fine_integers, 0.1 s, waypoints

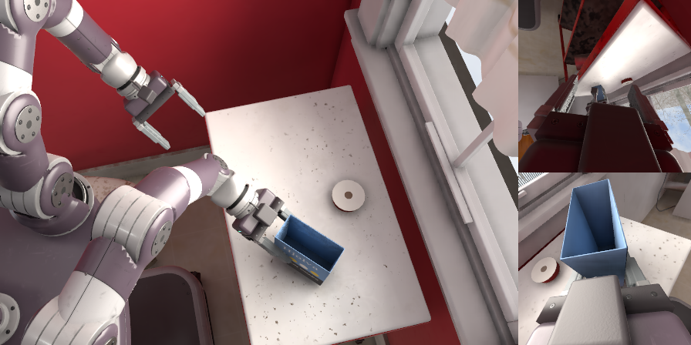R 482 43 854, 61 -63 -48, -72 -69 -1, 58. L 305 335 892, 51 -43 -74, 85 40 35, 94. Camera 369 -164 1784, 8 37 -92, 98 -22 0
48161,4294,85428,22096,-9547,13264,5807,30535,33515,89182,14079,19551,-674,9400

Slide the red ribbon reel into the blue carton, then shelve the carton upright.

47584,4038,88488,22457,-7610,13868,5354,31731,32139,89046,17336,18940,-2330,9400
